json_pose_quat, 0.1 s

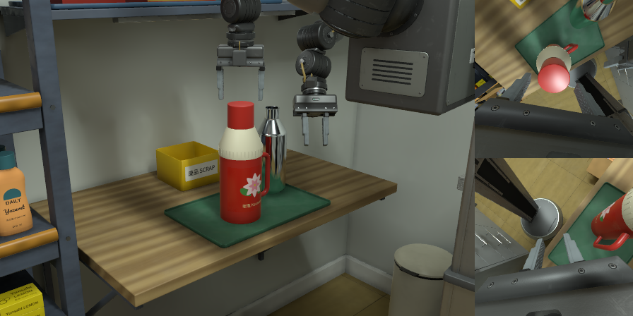R 371 -107 205, -33 37 -87, 74 67 0, 38. L 499 44 333, 0 0 -100, -80 -60 0, 86. Base. Camera -328 975 588, 63 -70 -32, -74 -67 0
{"right": {"position": [0.371, -0.107, 0.205], "rotation": [0.236, -0.392, -0.883, -0.104], "gripper": 0.038}, "left": {"position": [0.499, 0.044, 0.333], "rotation": [0.002, 0.894, -0.447, 0.001], "gripper": 0.086}, "base": [0.000, 0.000, 0.000]}

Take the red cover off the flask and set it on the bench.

{"right": {"position": [0.373, -0.093, 0.179], "rotation": [0.246, -0.572, -0.758, -0.193]}}
